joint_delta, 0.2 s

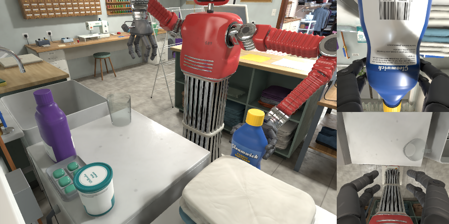R joints 129 7 -114 76 131 -84 145, 511 10 357, 0 0 -100, 7 -100 0, 62, tips 19 -39 146, 18 39 146, -18 40 146, -18 -38 146. L joints 44 92 -90 111 107 50 -115, 489 523 153, 100 0 -1, 0 100 0, 102, tips 19 60 147, 18 -59 147, -18 -59 147, -18 59 147. Torso joints 489. Camera 1073 732 582, -62 -62 -48, -71 71 0

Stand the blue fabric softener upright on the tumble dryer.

R501501500502500501501501t500500500i500500500m500500500r500500500 L496494498494496506502485t499464498i504555492m505553493r504445492
